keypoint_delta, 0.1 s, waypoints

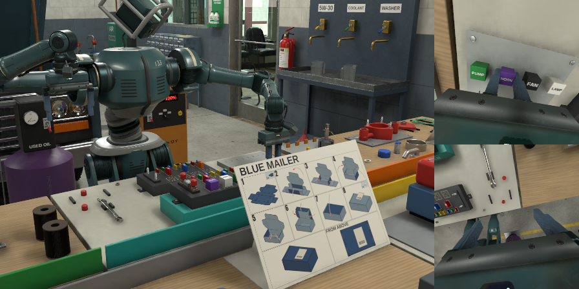R -431 306 1320, 0 100 -1, -84 0 -54, 110. L 201 546 1577, 1 100 0, -84 0 -54, 27. Base. Camera 1431, 0 29 96, 100 0 0

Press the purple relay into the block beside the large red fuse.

R501500500 L500485500508500505492500495 B500500500
